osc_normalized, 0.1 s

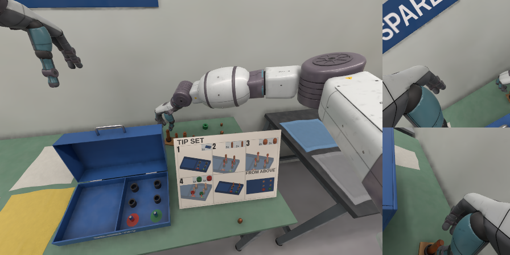R 805 17 128, 0 0 -100, 69 72 0, 35, tips 21 30 153, 30 86 155, 6 86 154. L 693 282 486, 0 0 -100, -100 0 0, 119, tips 22 14 152, 30 -130 154, 6 -130 154. Base. Head -10 42. Camera 199 -14 649, 73 -13 -67, -17 -98 0

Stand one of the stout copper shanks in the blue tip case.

[-0.001, 0.000, -0.017, 0.000, 0.000, 0.000, 0.40, 0.000, 0.000, 0.000, 0.000, 0.000, 0.000, 0.000, 0.000, 0.000, 0.000, 0.000, 0.000, 0.000, 0.000, 0.000, -1.00, 0.000, 0.000, 0.000, 0.000, 0.000, 0.000, 0.000, 0.000, 0.000, 0.000, 0.000, 0.000, 0.000, 0.000]
